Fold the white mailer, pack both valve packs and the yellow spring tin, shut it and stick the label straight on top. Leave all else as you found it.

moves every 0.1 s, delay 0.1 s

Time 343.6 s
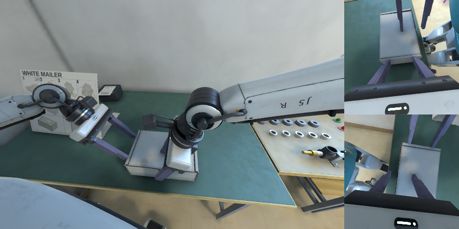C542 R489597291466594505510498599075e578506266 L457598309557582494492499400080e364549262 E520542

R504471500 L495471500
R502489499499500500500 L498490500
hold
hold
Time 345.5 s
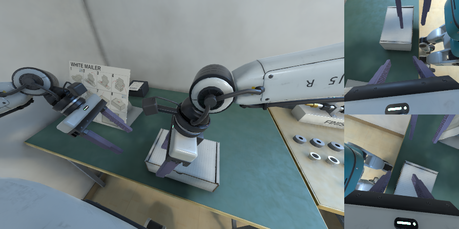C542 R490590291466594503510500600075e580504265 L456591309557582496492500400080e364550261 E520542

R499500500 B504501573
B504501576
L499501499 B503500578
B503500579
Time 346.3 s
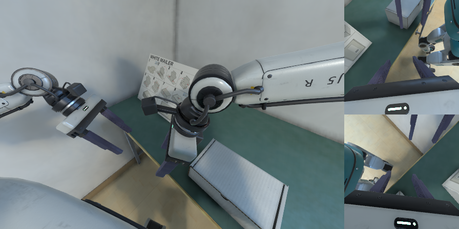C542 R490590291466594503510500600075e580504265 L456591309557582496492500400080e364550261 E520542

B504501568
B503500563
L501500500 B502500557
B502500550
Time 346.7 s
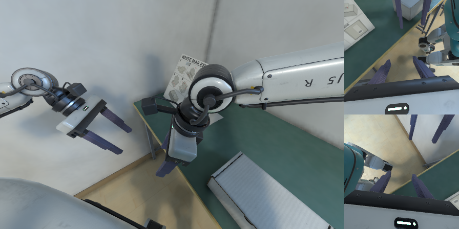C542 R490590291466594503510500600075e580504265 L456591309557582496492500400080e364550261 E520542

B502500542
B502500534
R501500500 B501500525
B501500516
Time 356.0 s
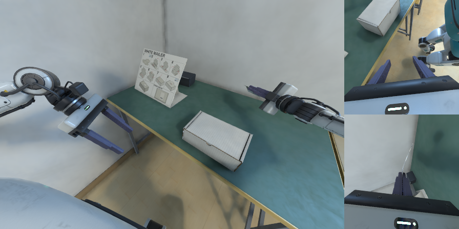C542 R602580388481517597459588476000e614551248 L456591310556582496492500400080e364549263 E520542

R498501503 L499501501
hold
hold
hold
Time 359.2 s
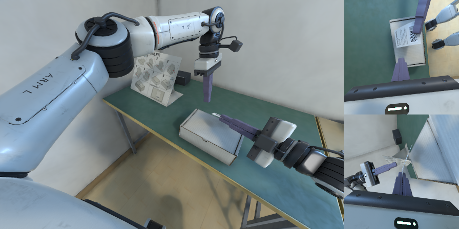C542 R543576325446518582472588462000e626564211 L535576351514598489440500420000e466518312 E520542

R500503500
R498512501
R497519501 L502502499
R496521498 L510508493
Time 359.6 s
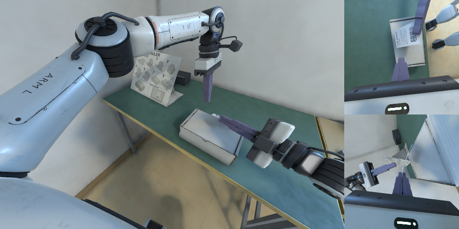C542 R542580326446518582472588462000e625568211 L535576351514598490440500420000e466518312 E520542

R495521494 L518513487
R495520492 L521515485
R494520492 L521515486
R494520493 L521515486
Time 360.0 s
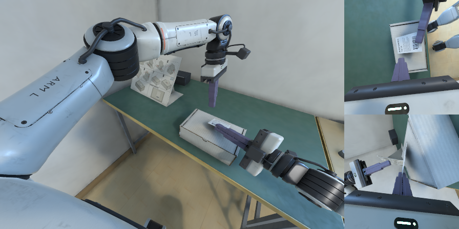C542 R540589323446518582472588462000e622575208 L543582345514598489440500420000e472521311 E520542

R496518495 L520516486
R498510497 L517519488
R499503499 L513522491
L508526495
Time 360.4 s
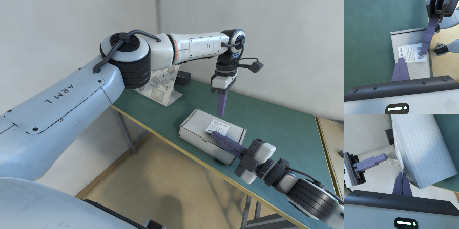C542 R538595321446518582472588463000e620579206 L551590340514598489440500420000e477525309 E520542

R500500500500499500500 L503525499
L500519500
R500500500500500500514 L499512500
hold
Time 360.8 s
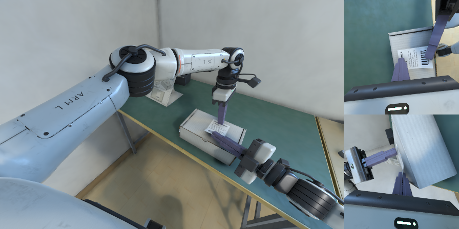C542 R538595321446518582472588462000e621578206 L552598339514598490440500420000e477528310 E520542

L499507500500500501500
hold
hold
hold
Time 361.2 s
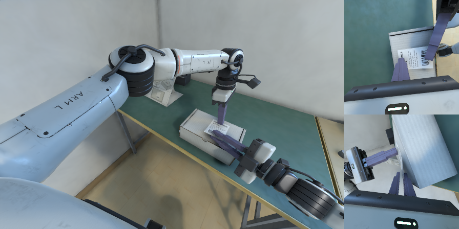C542 R538595321446517582472588463014e621579207 L552599339514599490440501420000e477528311 E520542

hold
hold
R498501497
R492501489
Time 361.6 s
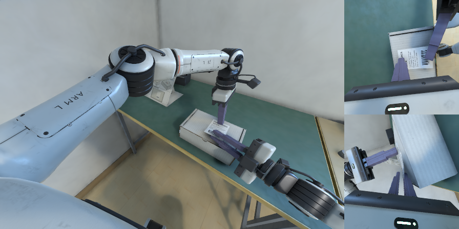C542 R538595321446517582472588463014e621579206 L552598339514599490440501420000e477528311 E520542

R485501481
R482501477
R484503478
R486509482
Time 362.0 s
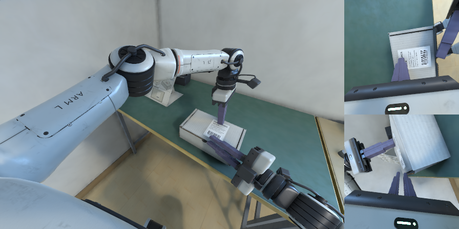C542 R532595313447517583472589464013e618584200 L552598338514599490440500420000e477528310 E520542

R488517486 L500507503
R496525496
R505517507 L499508501
R505510507 L495508496
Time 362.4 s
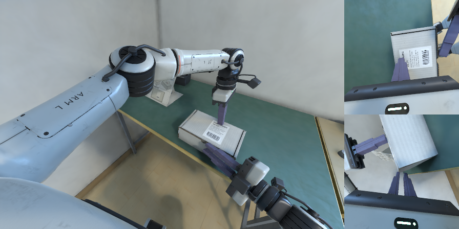C542 R530601310445516582472589463014e615588197 L552598339514599490440500420000e477528311 E520542

L490508489
R503505503499501499497 L488508485
L487508483
L487508482e484491504
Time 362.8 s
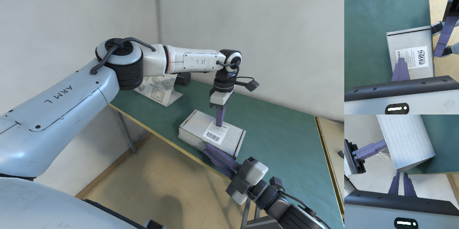C542 R530601310445516582472589464012e615588197 L549599334515599492440502420000e469525314 E520542

L487508482e486491503
R503504504 L487508482e486496504
L487508482
L487508482
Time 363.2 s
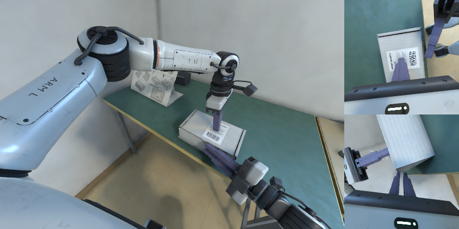C542 R530602310445516582472589463012e615588197 L544599328515599492440502420000e462520315 E520542

L487508482
L487508482
L488508484
hold
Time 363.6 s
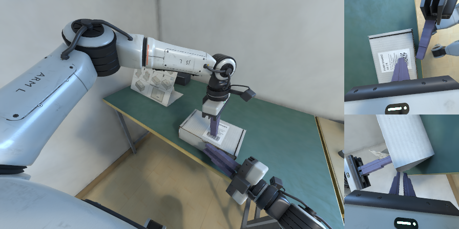C542 R530602310445516582472589463012e615588197 L540599323515598491440502420000e457518316 E520542

L495507493
hold
hold
R501484499499501500516 L492486498498501501538
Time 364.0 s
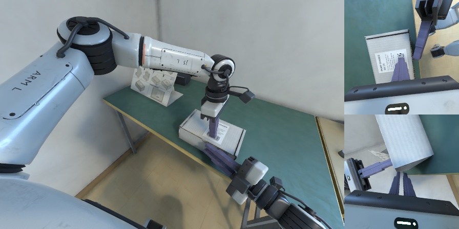C542 R530602310445517582472589463012e615588197 L539599322515599491440502420000e456518316 E520542

R501466496499501500540 L486465500498501501540
R504456498500500500540 L479453505500500500540
R509456502500500500540 L472456505500500501540e474478495
R511457505500500500540 L469458506499500501540e472480494
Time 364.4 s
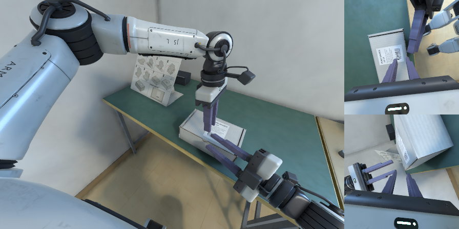C542 R533585310446517582472588463052e621578200 L530582322514599490440501420048e447510314 E520542

R510460505500500500528 L471461506499500500532e474484494
R506475503 L482477503
R502492501 L494493501
hold
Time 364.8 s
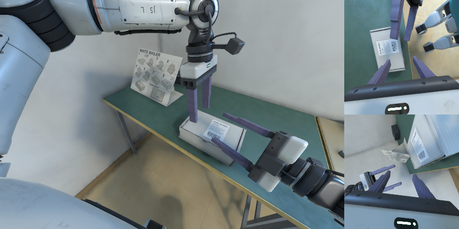C542 R535573311446518582472588462080e625569203 L522571324514598490440500420080e439505312 E520542

hold
hold
hold
hold
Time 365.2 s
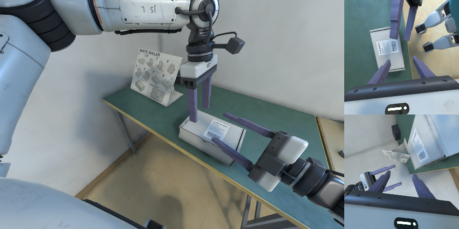C542 R535574311446517582472588463080e625569203 L522571324514598490440500420080e440505312 E520542

hold
hold
hold
hold
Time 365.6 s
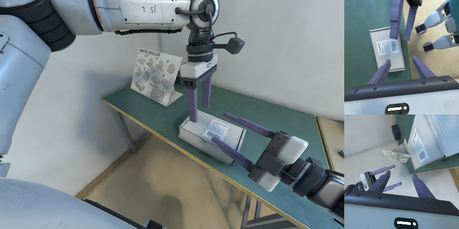C542 R535574311446517582472588463080e625569203 L522571324514598490440500420080e440505312 E520542

done
